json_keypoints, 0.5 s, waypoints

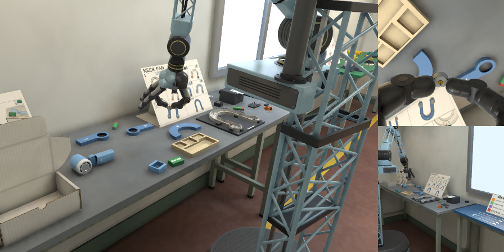R 427 283 180, 25 -6 -97, 54 84 9, 12, tips 0 -19 158, 30 113 166, 0 16 160, -30 113 166. Base. Camera -572 961 626, 72 -57 -40, -59 -80 7
{"arm": {"points": [397.6, 290.3, 296.2, 418.8, 269.8, 178.7, 436.2, 296.8, 181.6], "thumb": [0.0, -19.4, 157.8], "index": [30.3, 113.4, 166.1], "middle": [0.0, 16.1, 159.9], "ring": [-30.3, 112.7, 165.9]}, "base": [0.0, 0.0, 0.000]}

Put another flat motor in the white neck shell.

{"arm": {"points": [421.5, 169.4, 286.1, 424.4, 140.4, 169.3, 444.2, 142.3, 171.0], "thumb": [0.0, -17.4, 156.8], "index": [30.3, 113.3, 166.1], "middle": [0.0, 13.6, 158.9], "ring": [-30.3, 112.6, 166.0]}}
